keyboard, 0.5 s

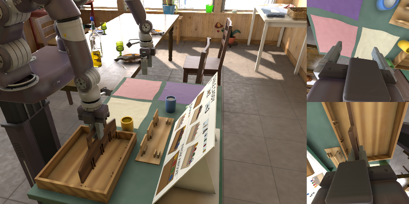R -214 536 662, 0 100 0, -97 0 24, 12. L -44 490 1152, 0 100 0, -21 0 -98, 94. Base. Camera 1538, -1 52 85, 100 2 0

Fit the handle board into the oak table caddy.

R> f12 s1 x10
